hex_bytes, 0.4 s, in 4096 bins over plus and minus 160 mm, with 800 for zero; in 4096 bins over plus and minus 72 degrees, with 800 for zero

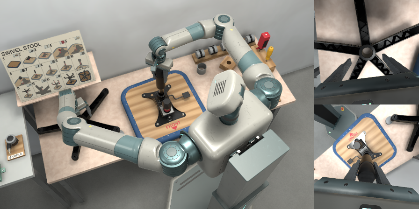R -41 1481 998, 1 100 0, -90 1 43, 49. L -502 1695 869, 0 100 0, 81 0 58, 122. Base. Camera 1784, -3 87 49, 100 4 0

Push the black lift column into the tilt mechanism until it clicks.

80E80680A800800800B1A8008008008008008000C0800800800
